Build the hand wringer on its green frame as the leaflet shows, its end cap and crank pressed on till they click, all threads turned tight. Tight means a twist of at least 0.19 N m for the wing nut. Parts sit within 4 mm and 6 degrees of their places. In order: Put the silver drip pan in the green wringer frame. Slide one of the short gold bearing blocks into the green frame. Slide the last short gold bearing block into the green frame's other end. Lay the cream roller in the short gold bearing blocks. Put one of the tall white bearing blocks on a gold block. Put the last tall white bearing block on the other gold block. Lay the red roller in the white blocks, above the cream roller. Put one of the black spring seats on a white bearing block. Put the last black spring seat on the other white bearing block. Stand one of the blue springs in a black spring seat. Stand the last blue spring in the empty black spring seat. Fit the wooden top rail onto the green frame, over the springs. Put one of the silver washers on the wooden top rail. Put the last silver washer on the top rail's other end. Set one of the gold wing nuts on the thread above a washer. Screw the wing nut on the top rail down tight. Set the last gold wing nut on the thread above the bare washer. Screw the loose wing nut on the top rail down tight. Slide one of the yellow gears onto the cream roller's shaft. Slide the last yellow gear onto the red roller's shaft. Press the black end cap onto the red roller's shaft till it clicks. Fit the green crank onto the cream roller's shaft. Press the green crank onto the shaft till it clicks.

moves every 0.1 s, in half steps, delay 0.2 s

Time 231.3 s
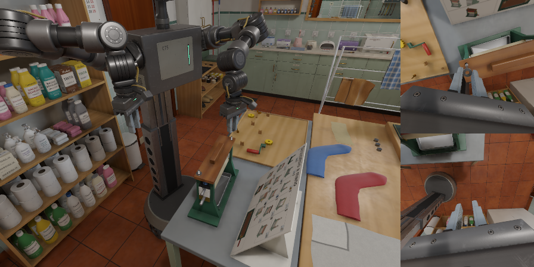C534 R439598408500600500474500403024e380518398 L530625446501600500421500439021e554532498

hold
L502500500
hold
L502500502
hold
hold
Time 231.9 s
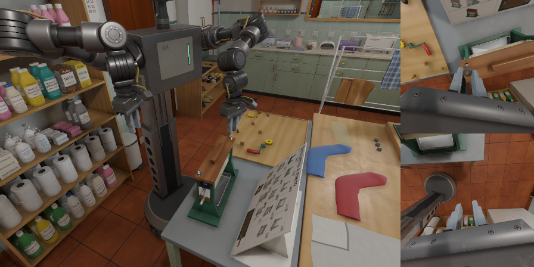C534 R439598408500600500474500403024e380518398 L530625446501600500421500439021e554532498

hold
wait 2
L500520500
L498540502502502502500
L498548502
L500538500
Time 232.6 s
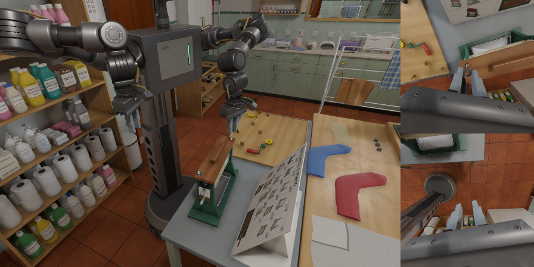C534 R439598408500600500474500403024e380518398 L530628446500600500421500439021e554534497

L500530500
L500524502
L500522502
L500520500
L500516500
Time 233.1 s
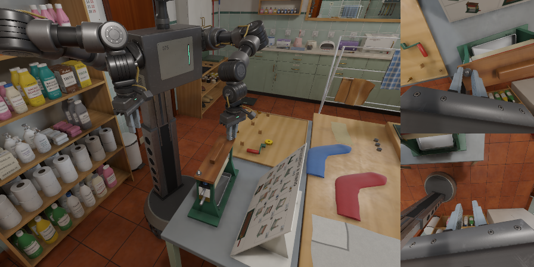C534 R439598408500600500474500403024e380518398 L530636446500600500420500440021e554540496

hold
hold
L502504500500500500515
hold
hold
hold
